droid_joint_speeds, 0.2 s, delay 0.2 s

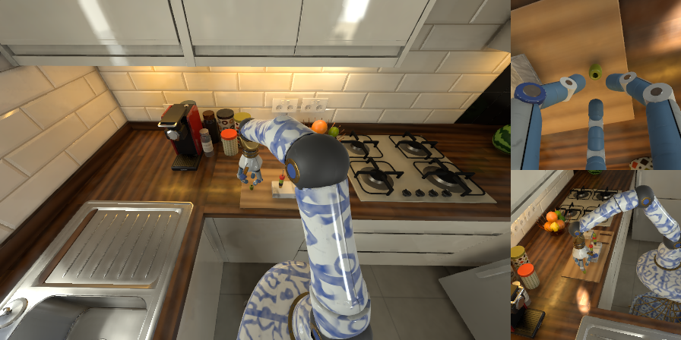R joints -31 30 2 87 -1 63 -22, 487 267 987, 0 0 -100, 58 81 0, 27, tips 0 -21 147, 19 10 147, -18 11 147. Torso joints 522. Base. Camera 19 165 1547, 68 12 -72, 18 -98 0

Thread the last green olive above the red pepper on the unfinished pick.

[-0.01, 0.12, 0.01, 0.14, -0.01, -0.26, 0.02, 0.81, 0.000, 0.000, 0.000, 0.000, 0.000, 0.000, 0.000, 0.000, 0.000, 0.000, 0.000, 0.000, 0.00]
